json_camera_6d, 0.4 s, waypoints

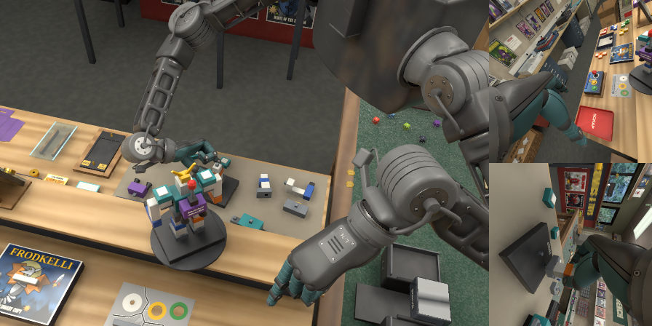R -77 21 1167, 76 62 18, 40 -67 63, 12, tips 15 28 124, 15 66 125, 6 45 63, -10 42 56. L 91 175 628, -6 66 75, 89 -31 34, 72, tips 15 12 123, 15 -105 124, 6 -43 75, -10 -40 67. Base. Camera 979, 6 -66 -75
{"right": {"position": [-0.077, 0.021, 1.167], "rotation": [-0.512, 0.407, 0.756, 0.398, -0.667, 0.629], "gripper": 0.012, "thumb": [0.015, 0.028, 0.124], "index": [0.015, 0.066, 0.125], "middle": [0.006, 0.045, 0.063], "ring": [-0.010, 0.042, 0.056]}, "left": {"position": [0.091, 0.175, 0.628], "rotation": [-0.460, -0.683, 0.567, 0.886, -0.314, 0.341], "gripper": 0.072, "thumb": [0.015, 0.012, 0.123], "index": [0.015, -0.105, 0.124], "middle": [0.006, -0.043, 0.075], "ring": [-0.010, -0.040, 0.067]}, "base": [0.000, 0.000, 0.000]}

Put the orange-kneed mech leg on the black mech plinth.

{"right": {"position": [-0.077, 0.025, 1.173], "rotation": [-0.510, 0.410, 0.756, 0.400, -0.665, 0.630], "gripper": 0.000, "thumb": [0.016, 0.045, 0.119], "index": [0.017, 0.050, 0.120], "middle": [0.006, 0.045, 0.062], "ring": [-0.010, 0.042, 0.056]}, "left": {"position": [0.091, 0.175, 0.628], "rotation": [-0.460, -0.683, 0.567, 0.886, -0.314, 0.341], "gripper": 0.072, "thumb": [0.015, 0.012, 0.123], "index": [0.016, -0.106, 0.124], "middle": [0.006, -0.043, 0.074], "ring": [-0.010, -0.040, 0.067]}, "base": [0.000, 0.000, 0.000]}
